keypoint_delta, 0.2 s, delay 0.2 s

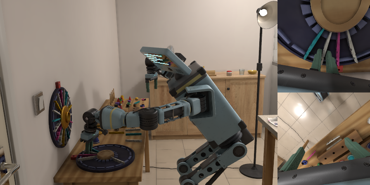R 79 464 2104, 1 100 0, -52 0 -85, 110. L -305 652 1450, -16 98 7, -41 0 -91, 13. Base. Camera 678, -1 23 97, 100 5 0

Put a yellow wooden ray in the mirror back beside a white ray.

R500500500 L523458542495500488501500509 B500500500
